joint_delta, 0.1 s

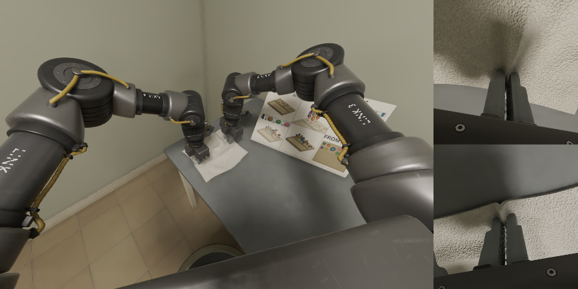R joints 100 14 -123 78 -62 15 38, 601 -177 16, 1 0 -100, -89 -45 -1, 4. L joints 100 -6 -119 83 -61 14 117, 513 -14 15, 0 0 -100, -89 -45 0, 4. Torso joints 661. Base. Head -11 49. Camera 125 -15 555, 65 -13 -75, -20 -98 0

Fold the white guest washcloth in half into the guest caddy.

R498499498497500501498496 L497499498495500503496496 B500500500
